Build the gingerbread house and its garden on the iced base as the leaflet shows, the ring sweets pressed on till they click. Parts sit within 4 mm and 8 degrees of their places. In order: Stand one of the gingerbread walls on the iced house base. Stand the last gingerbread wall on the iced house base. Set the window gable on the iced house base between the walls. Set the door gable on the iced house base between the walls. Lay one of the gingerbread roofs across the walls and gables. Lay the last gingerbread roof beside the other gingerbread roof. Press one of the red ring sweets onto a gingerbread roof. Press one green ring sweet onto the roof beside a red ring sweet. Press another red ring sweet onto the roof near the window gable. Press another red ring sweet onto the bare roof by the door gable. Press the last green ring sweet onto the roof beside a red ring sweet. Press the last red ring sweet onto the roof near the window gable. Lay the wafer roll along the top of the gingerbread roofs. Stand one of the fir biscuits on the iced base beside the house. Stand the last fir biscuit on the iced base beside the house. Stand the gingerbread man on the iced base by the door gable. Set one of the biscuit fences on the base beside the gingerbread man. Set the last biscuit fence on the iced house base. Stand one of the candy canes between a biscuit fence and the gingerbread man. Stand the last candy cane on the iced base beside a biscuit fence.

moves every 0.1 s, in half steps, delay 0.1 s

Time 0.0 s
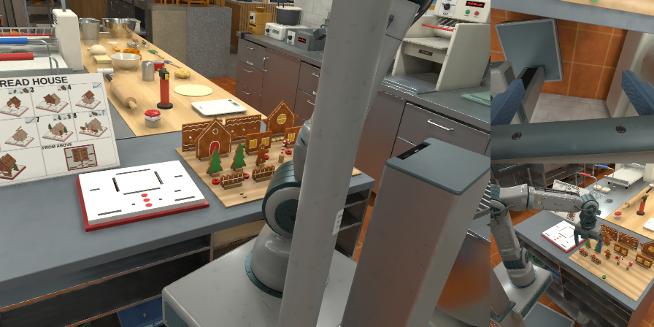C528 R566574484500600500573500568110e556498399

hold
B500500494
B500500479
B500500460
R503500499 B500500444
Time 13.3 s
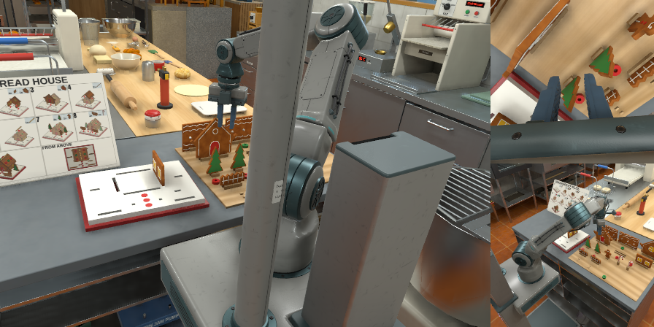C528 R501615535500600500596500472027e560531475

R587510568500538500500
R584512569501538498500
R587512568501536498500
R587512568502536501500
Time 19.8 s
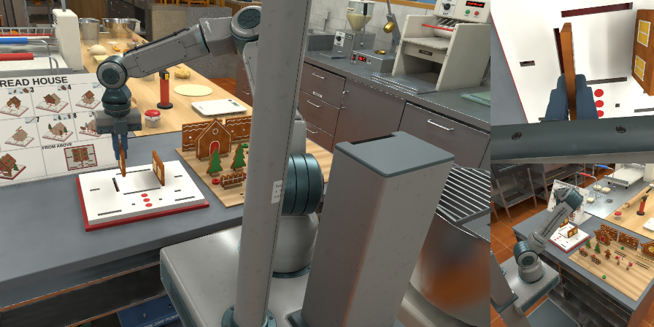C528 R425627484501600500590499544008e506538484

R497524497
R500508500
hold
hold
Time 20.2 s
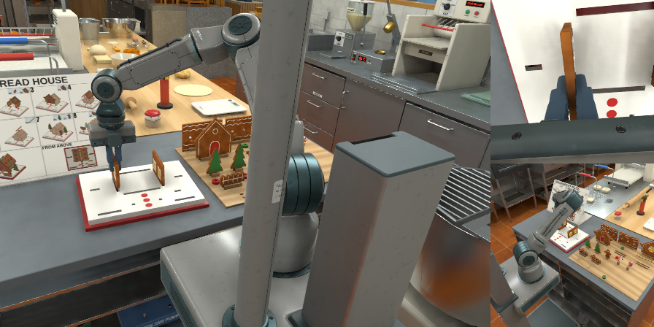C528 R424632483500600500590500544008e505540485

hold
R499504502501500498500
R499508502
R499510502501500498500
R499510502
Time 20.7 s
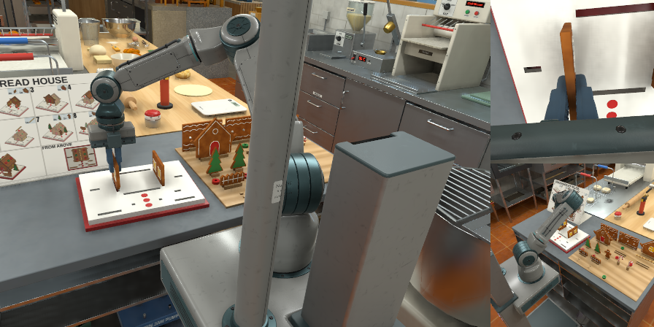C528 R424633483501600500590499544008e504541485

R500512500
R500512500
R500510500
R502510501
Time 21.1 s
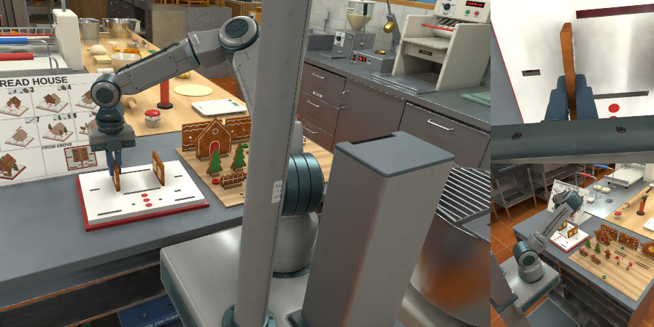C528 R424636483501600500590499544008e503542486

R502512501
R500510500
R500506500
hold
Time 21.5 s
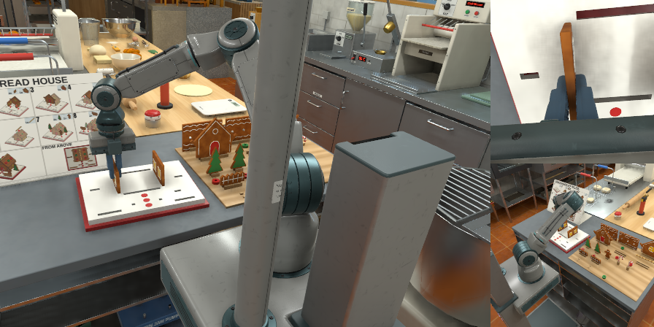C528 R423637483501600500590499544008e503543486

hold
R502502501500500500513
hold
hold
